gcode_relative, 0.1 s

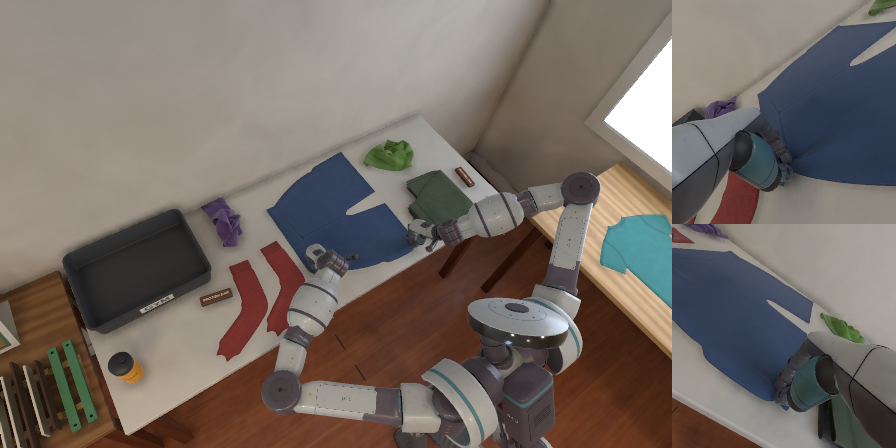R 665 -203 22, 0 0 -100, 100 1 0, 0, tips 21 47 154, 30 65 155, 6 65 154. L 783 209 21, 0 1 -100, -100 -1 0, 0, tips 22 -48 152, 29 -69 153, 6 -64 153. Base. Camera 161 686 1546, 41 -36 -84, -55 -83 8

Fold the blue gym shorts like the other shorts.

T2 G91 G1 X0.2 Y0.4 Z-0.4
